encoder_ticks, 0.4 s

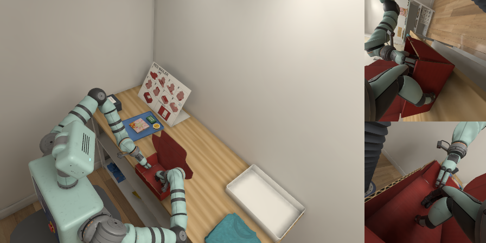R joints 54 35 -47 93 103 -80 -17, 468 -34 815, 0 1 -100, -4 100 1, 27, tips 12 20 104, 18 59 105, 4 61 105. L joints 110 52 -133 118 -16 -25 93, 469 99 829, 46 1 -89, -7 100 -2, 23, tips 13 -22 103, 17 -59 105, 4 -58 105. Torso joints 216. Base. Camera 4 -562 2012, 52 48 -70, 75 -65 11
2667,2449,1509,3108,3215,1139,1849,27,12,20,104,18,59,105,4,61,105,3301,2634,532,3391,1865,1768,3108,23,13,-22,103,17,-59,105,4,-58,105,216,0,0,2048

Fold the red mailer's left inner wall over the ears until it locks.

2662,2447,1505,3102,3207,1140,1844,29,12,19,104,18,60,106,4,60,105,3302,2644,522,3412,1870,1720,3096,5,13,-32,101,17,-45,102,4,-52,104,216,0,0,2048
